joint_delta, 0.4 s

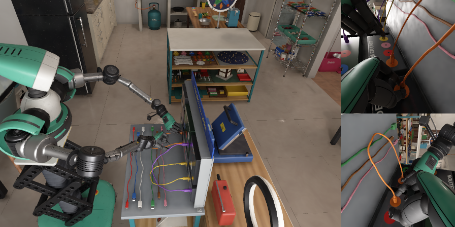R joints 95 24 -118 85 13 -14 23, 618 29 867, 77 1 -64, -1 100 0, 16, tips 15 26 124, 15 69 126, 7 44 74, -10 40 66, -21 39 60. L joints 88 38 -112 65 -15 15 39, 693 166 848, 76 1 -65, -1 100 0, 0, tips 17 -37 124, 16 -58 126, 7 -45 63, -10 -44 56, -22 -42 51. Torso joints 263. Base. Camera 569 -888 1840, 5 78 -62, 100 -5 2

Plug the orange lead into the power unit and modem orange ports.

R499496498493502504500499t500500500i500500500m500500500r500500500l500500500 L490485512463502513492500t502471487i506530485m500500501r500500500l500500500 B500500500
